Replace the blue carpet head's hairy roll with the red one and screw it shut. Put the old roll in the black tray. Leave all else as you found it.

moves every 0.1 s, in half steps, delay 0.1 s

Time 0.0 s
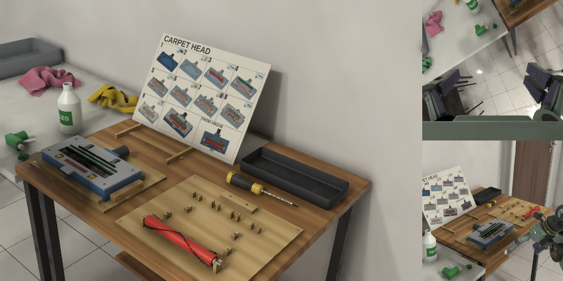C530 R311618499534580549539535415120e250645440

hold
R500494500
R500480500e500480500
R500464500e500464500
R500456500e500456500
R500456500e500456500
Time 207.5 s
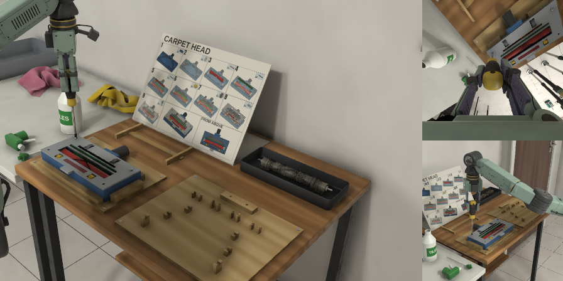C530 R410621544500600500510500401031e367594472

R498504502500616500500e499496496
R500504502500618500500
R500504502500620500500
R500504502502616500500
R500504500502618500500
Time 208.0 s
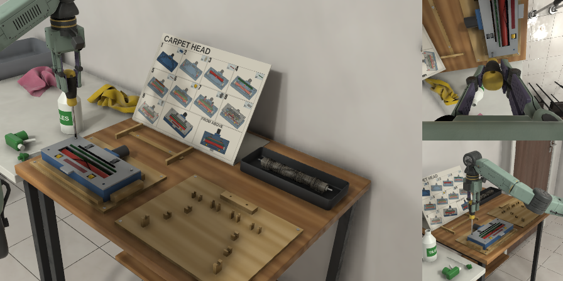C530 R410621544500600499416499445031e368594473

R500504500500620500500
R500502502500612500500
R500496502500566500500
R502488500500512500500
R502486500502450500500
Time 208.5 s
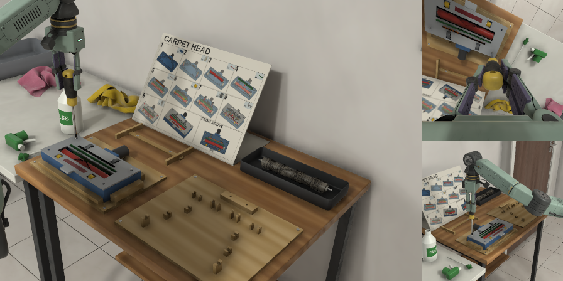C530 R410621544500600500407500536031e368596473

R500494500502404500500
R498500500500386498500
R498500500500386498500
R500498500500388500500
R502498500500388500500
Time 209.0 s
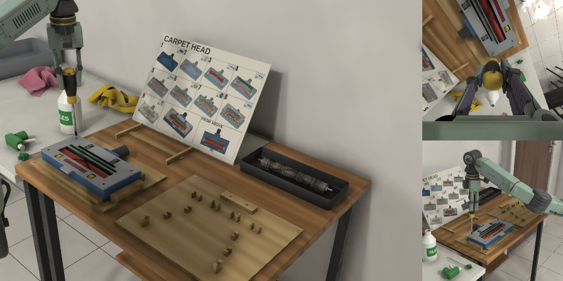C530 R410620544500600500409500459031e368594473

R500500500500388500500
R498500500500384500500
R500500500500386500500
R500498500500386500500
R500500500500386500500
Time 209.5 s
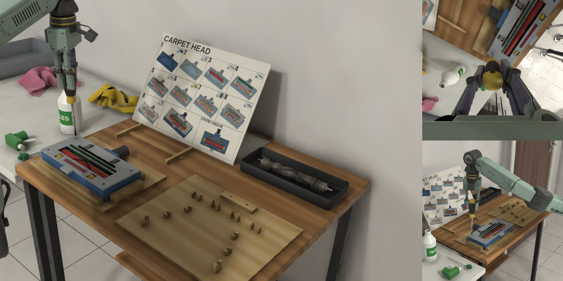C530 R410620544500600500500500400031e369591471

R500498500500384500500
R500500500500384500500
R500500500500384500500
R500500500500386500500
R500498500500384500500e499492496
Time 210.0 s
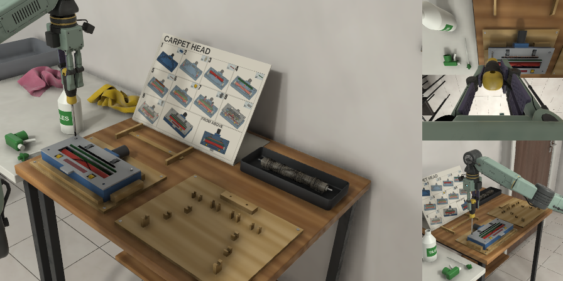C530 R410620544500600500581500442031e369588470

R498498500500386500500
R500500500500386500500
R500500498500388500500
R500498498500386502500
R500498500500386500500e503492497
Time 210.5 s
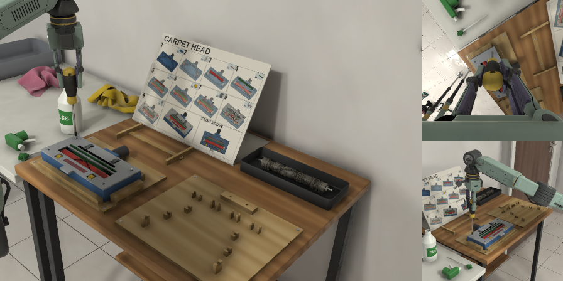C530 R410620544500600500590500543031e369585469

R500500500500390500500
R500500500500410500500e499508504
R500498500500434500500
R500500500500464500500
R500500500
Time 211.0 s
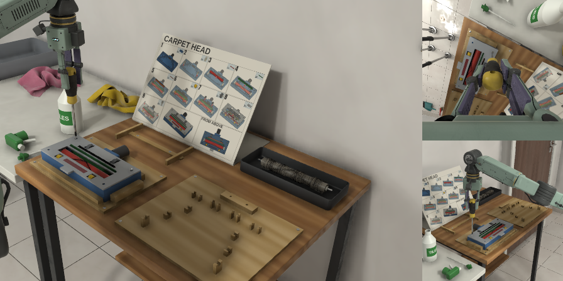C530 R410620544500600500525500597031e369585468

hold
hold
R500504502
R498508502500502500500
R498510502500512500500
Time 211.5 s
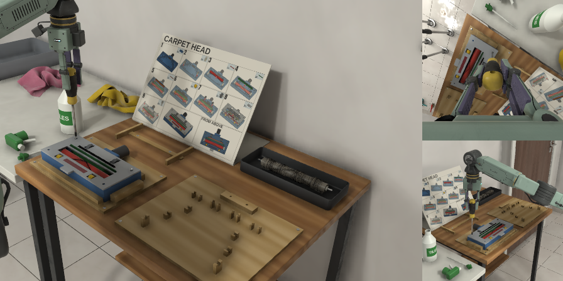C530 R410620545500600500519500598031e369585468

R498510500500528500500
R500506500500564500500
R500504500500598500500
R500504500500616500500
R500504500500620500500
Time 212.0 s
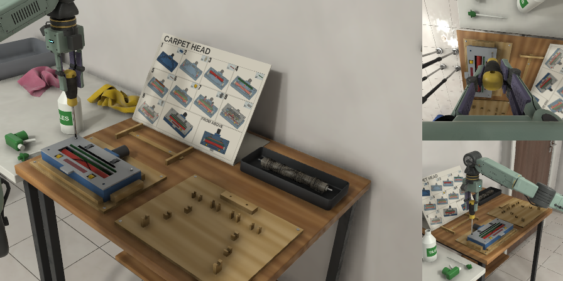C530 R410621545500600500576500565031e368588470

R500504500500618500500
R500504500500622502500
R500504500500622502500
R500504500500618502500
R500504500500616500500
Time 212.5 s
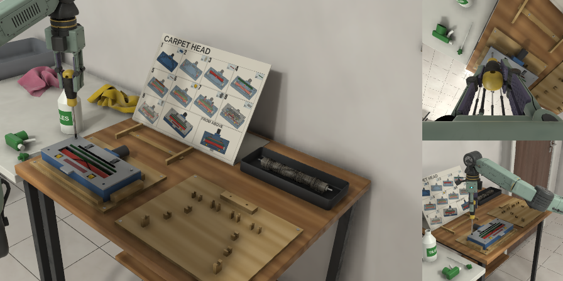C530 R410621544500600500596500473031e368591471

R498504500500620500500
R498504500500618500500
R500504500500618502500
R500504500500620502500
R500504500500620502500
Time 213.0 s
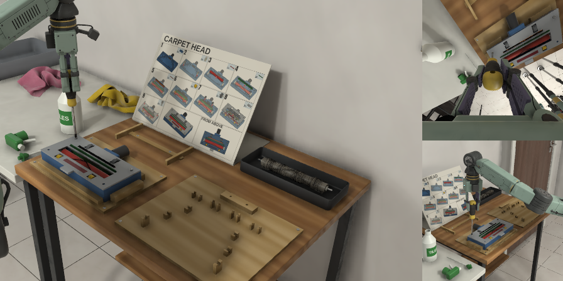C530 R411621544500600500521500402031e368594472

R498504500500622500500e498500498
R498504502500620500500
R500504502500616500500
R500504502502620502500
R500504500502622500500
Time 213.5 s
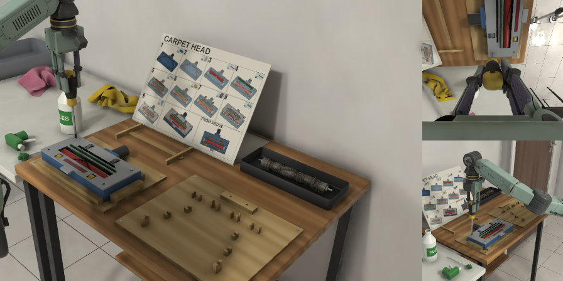C530 R410621544500600499423500437031e368595473

R500504502500620500500
R500504502500620500500
R502502502500612500500
R502496500502570500500
R500488500502512500500
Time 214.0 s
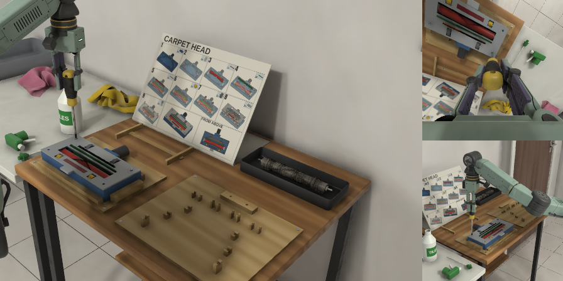C530 R410621544499600500406500535031e368597474

R500486500502450498500
R500494500500404498500
R500500500500384500500
R500500500500378500500
R500498500500378500500
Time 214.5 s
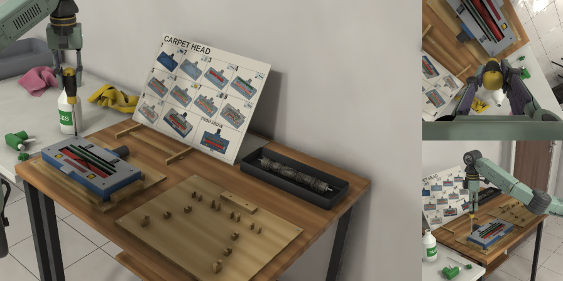C530 R410620544500600500405500469031e368595473

R500498500500382500500
R500500500500380500500
R500500500500382500500
R500498500500380500500
R500498500500380500500
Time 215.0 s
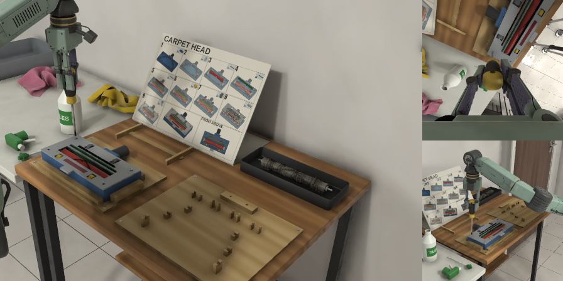C530 R410620544500600500495500400031e369592472

R500500500502378500500
R500500500502378500500
R500498498500380500500
R498500500500386500500
R500500500500404500500
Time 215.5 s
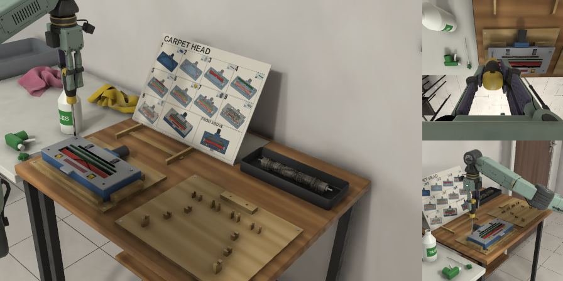C530 R410620544500600500581500442031e368589470

R500498500500434500500
R500498500500464500500
hold
hold
R500500500500500500500
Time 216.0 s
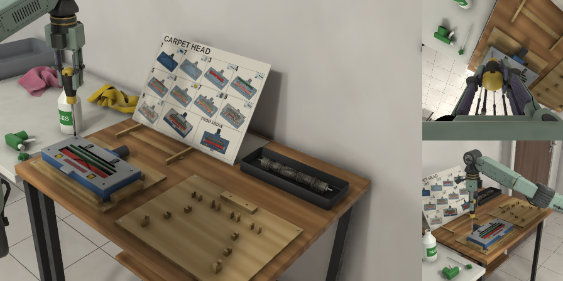C530 R410620544500600500598500480031e369588470

hold
R502502500
R502504502
R502504502
R500506502500502500500
R500508500500512500500
R500508500500528500500
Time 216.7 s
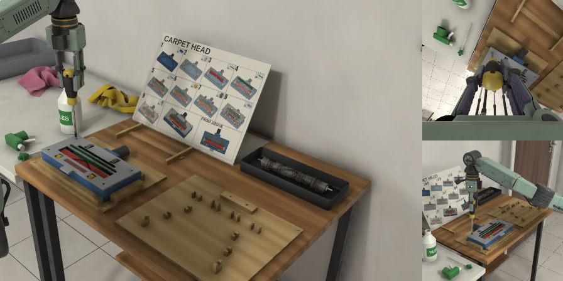C530 R411621545500600500597500476031e369588470

R498504500500560500500
R498504500500592500500
R498504500500608500500
R500504500500610500500
R500504500500610500500
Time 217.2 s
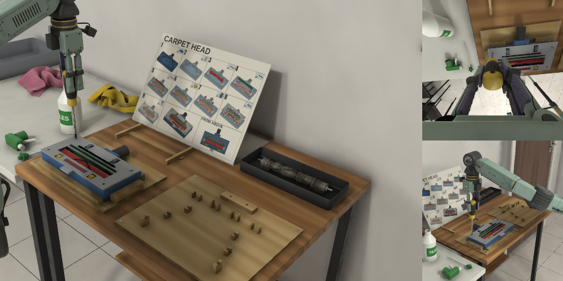C530 R411622544500600500560500420031e368591471

R500504500500614500500
R498504500500618500500
R498504500502612500500
R500504500502572500500
R500504502
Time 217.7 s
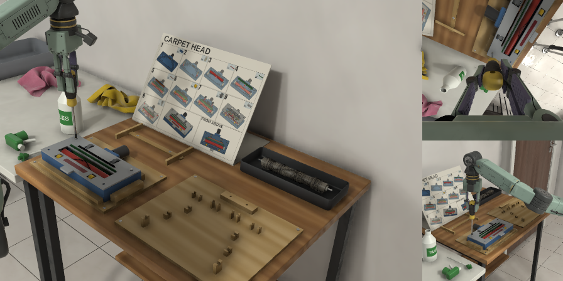C530 R410622544501600500463500407031e368594472

hold
hold
R500504500502524502500
R500504500502550502500
R500504502500572500500
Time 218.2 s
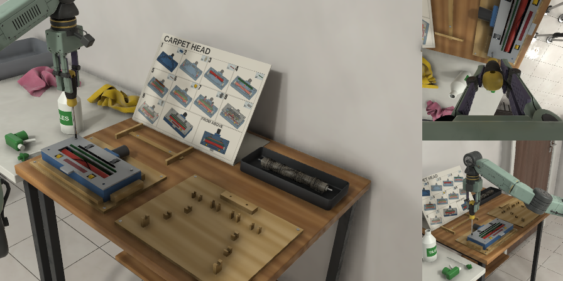C530 R410622544500600500451500413031e368594472

R498504502500590500500
R500504502500606500500e500498498
R500504500502610500500
R502504500502576500500
hold
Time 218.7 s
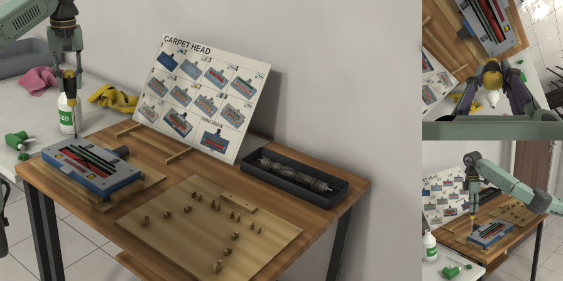C530 R410622544500600500402500480031e368595472

hold
R500504502500504500500
hold
hold
R502502500502494500505
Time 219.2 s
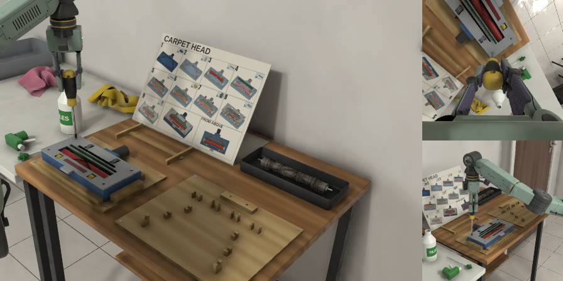C530 R410622544500600499402500482031e368595473

R502500500502486500500
R502492502500488500500
R500480502
R504464499
R509452494502498500500
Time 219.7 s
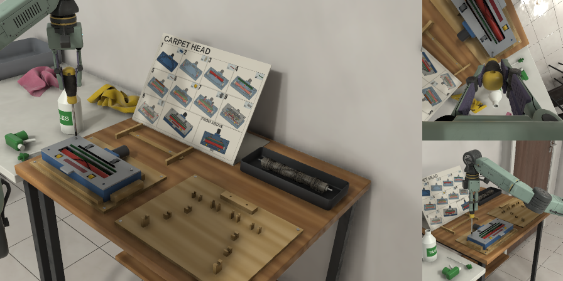C530 R410619544500600499403500475031e369593473

R537448483500494498500
R570458472497490497500
R598480461497486497500
R611502454497484495500
R617510453496482493500
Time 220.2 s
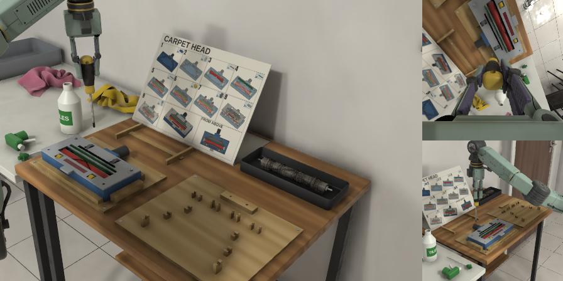C530 R427610538502600499406502467031e376588473

R622510452494482493500
R618510453494482493500e543496511
R618512451496482493500
R618510451496482493500
R617510453496482493500
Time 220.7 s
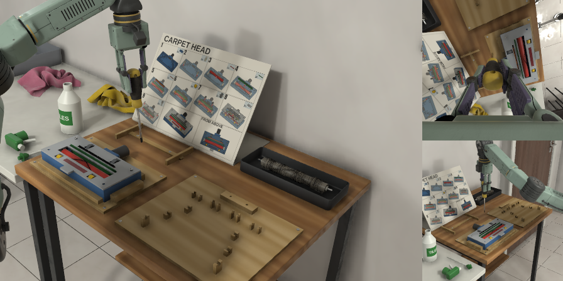C530 R459613525509600496413506451031e387588476

R617512455496482493500
R618512453496482493500
R620510450496482493500
R618510453496482493500
R620510452496482493500
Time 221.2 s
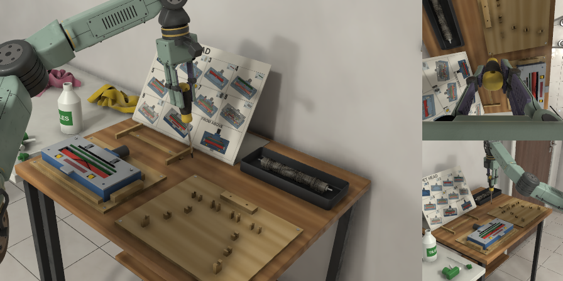C530 R494616511516599494424508436031e408588478

R618510453498482492500
R617510453498482492500
R617510453496482493500
R618510453496482493500
R617510455498482492500
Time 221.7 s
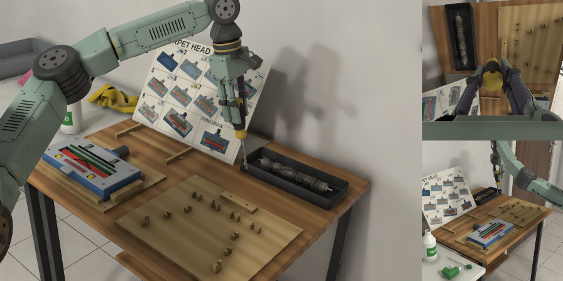C530 R526619498522597493436509424031e432590474

R611510456499484494500
R600512461499486494500
R574524473499488494500
R548536485499492496500
R521544495
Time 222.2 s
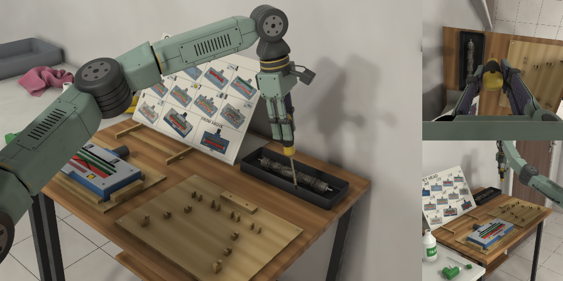C530 R548623489526596494446510417031e449592467

R508552498
R498548502
R498540502
R500524502
R498512500
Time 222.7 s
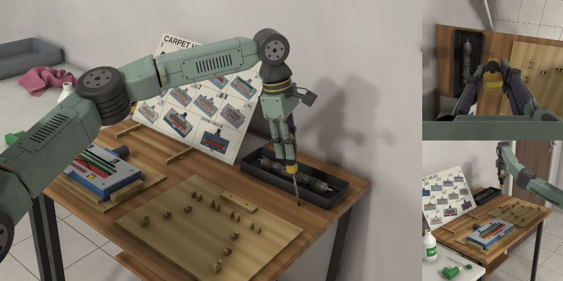C530 R550635488527596494446510416031e448598470

R487508507502498502500
R473514518504498507500
R460522530507498513500
R454532533509498514500
R453538535510498516500
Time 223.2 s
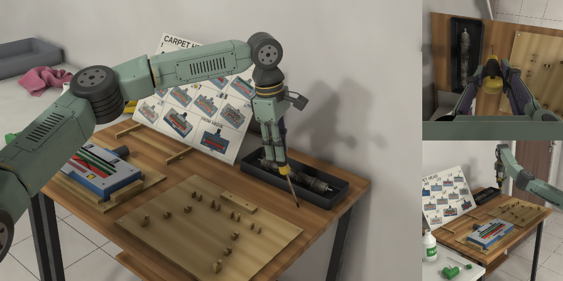C530 R543639492522597498447511416031e445598472

R453544537510498516500
R457550534508500517500
R462554531508500517500
R465558528507498513500
R471562525507498511500
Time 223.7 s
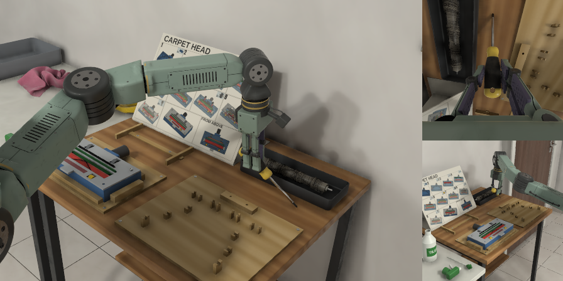C530 R531653502508599507447510416032e439601476

R478560521
R484558518
R490546512
R494538508
R497530505
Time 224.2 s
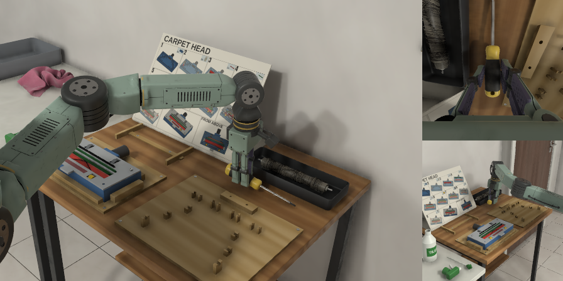C530 R527667506506599508447510416032e436607479

R498520502502500502500
R500510502
R500504500
hold
hold
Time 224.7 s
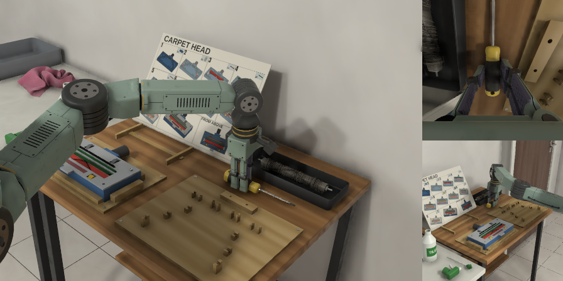C530 R527670507506599509447511416031e436608479

R500500500500500500518
hold
hold
hold
hold
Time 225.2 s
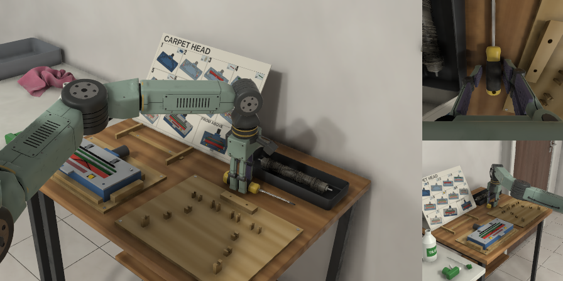C530 R527670507506599509447511416047e436609479

hold
R500496500
R500480498
R497460497
R496440493
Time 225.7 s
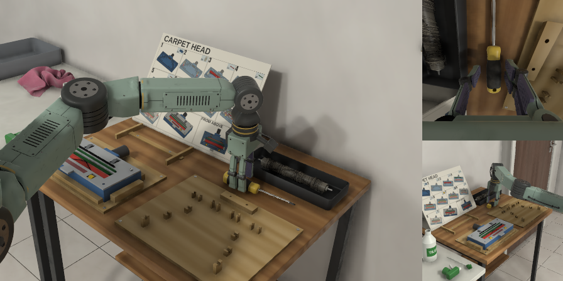C530 R527667506506599509447511416050e436608479

R494428491502500498500
R486428485508500492500e467450497
R481430478515500486500e441446501
R473446469524500480500e418466510
R467456464531500473500e402492518
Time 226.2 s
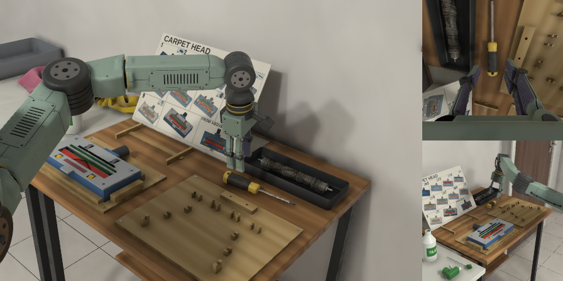C530 R524649502513598518448522417050e429597478

R462460459536500467500e397500515
R461458455538502467500e402508512
R463460455536502469500e418514508
R466466460530500471500e433506501
R472472467525500476500e448494495
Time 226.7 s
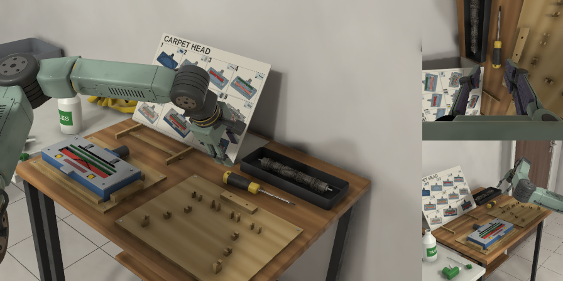C530 R514638491540579547460561432050e403596482

R478476474521500483500
R485484481516500488500
R491490488508500492500
R495494495503500495500
hold
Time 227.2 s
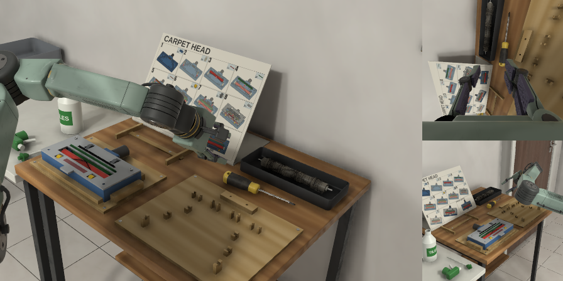C530 R509633486550564558470576442050e393595480

hold
hold
hold
hold
hold
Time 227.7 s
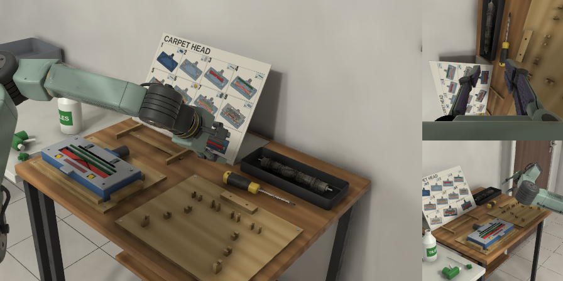C530 R509633486550564558470576442049e393595480

hold
hold
hold
hold
hold
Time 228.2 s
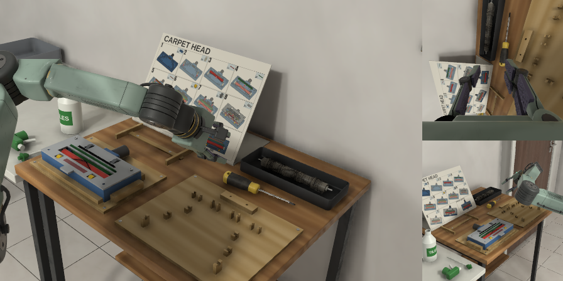C530 R509633486550564558470576442049e393595480

done
